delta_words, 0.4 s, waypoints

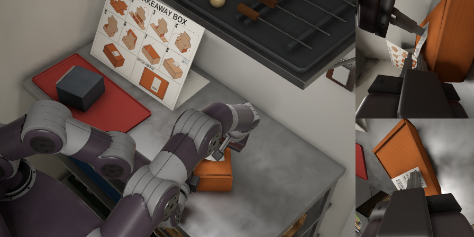R 119 1225 966, -22 93 29, 90 31 -29, 0. L 42 1219 928, 34 11 93, -5 99 -10, 16. Base. Camera 1311, 0 75 66, 100 0 0

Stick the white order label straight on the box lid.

R down 6 L left 1 up 1 near 3 tipaway 0 B500500500
